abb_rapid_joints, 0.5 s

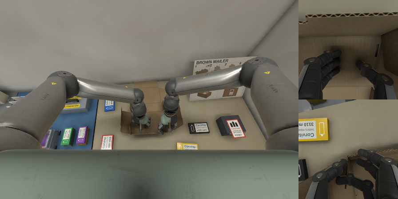R joints 74 23 -117 100 -65 -2 77, 332 -111 77, -31 -2 -95, 2 100 -2, 19, tips 0 -11 145, 23 30 146, 0 26 146, -23 -19 119. L joints 65 16 -113 91 -60 -24 71, 389 50 21, 0 -1 -100, 4 100 -1, 34, tips 0 26 145, 23 -24 147, 0 -26 146, -23 -26 146. Torso joints 904. Base. Head 0 60. Camera 118 0 814, 50 0 -87, 0 -100 0
T_ROB_R: MoveAbsJ [74.5,22.8,-116.8,99.8,-65.0,-2.2,77.3], vmax, fine, tool0;
T_ROB_R: g_MoveTo 19.5;
T_ROB_R: Set_thumb [0.0,-11.5,145.5];
T_ROB_R: Set_index [23.0,29.6,145.7];
T_ROB_R: Set_middle [0.0,25.7,146.3];
T_ROB_R: Set_ring [-23.0,-19.4,119.4];
T_ROB_L: MoveAbsJ [65.3,15.9,-112.9,91.0,-59.8,-24.4,71.2], vmax, fine, tool0;
T_ROB_L: g_MoveTo 34.0;
T_ROB_L: Set_thumb [0.0,26.2,144.7];
T_ROB_L: Set_index [23.0,-23.6,146.5];
T_ROB_L: Set_middle [0.0,-25.6,146.4];
T_ROB_L: Set_ring [-23.0,-25.6,146.4];
Set_torso [903.6];
Set_base [0.0,0.0,0.0];
Set_head [0.1,59.9];

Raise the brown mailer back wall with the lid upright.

T_ROB_R: MoveAbsJ [73.9,22.4,-117.2,98.5,-64.8,-1.9,77.0], vmax, fine, tool0;
T_ROB_R: g_MoveTo 3.0;
T_ROB_R: Set_thumb [0.0,-2.9,142.6];
T_ROB_R: Set_index [23.0,33.6,147.7];
T_ROB_R: Set_middle [0.0,25.6,147.1];
T_ROB_R: Set_ring [-23.0,-10.1,126.9];
T_ROB_L: MoveAbsJ [71.6,17.3,-114.6,97.9,-62.1,-19.5,61.5], vmax, fine, tool0;
T_ROB_L: g_MoveTo 58.9;
T_ROB_L: Set_thumb [0.0,40.3,144.8];
T_ROB_L: Set_index [23.0,-39.3,147.1];
T_ROB_L: Set_middle [0.0,-37.7,146.4];
T_ROB_L: Set_ring [-23.0,-37.8,146.5];
Set_torso [900.2];
Set_base [-0.1,0.0,0.0];
